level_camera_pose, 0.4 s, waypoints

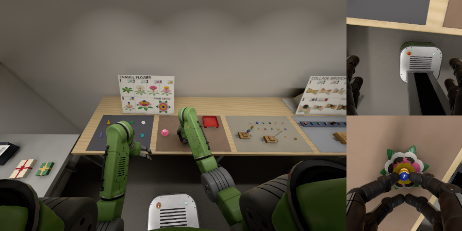R 72 696 363, 1 100 0, 40 0 -92, 11, tips 19 -13 146, 18 14 146, -18 7 144, -18 -7 144. L -201 633 224, 0 100 0, 100 0 6, 126, tips 18 74 147, 18 -74 147, -18 -74 147, -18 74 147. Base. Camera 736, 0 78 63, 100 0 0
R518674341501600500540500408011t500500500i500500500m500500500r500500500 L450658306500600500600500506126t500500500i500500500m500500500r500500500 B500500500

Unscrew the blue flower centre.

R521675338500600499598500479000t500505498i500491497m500499500r500501500
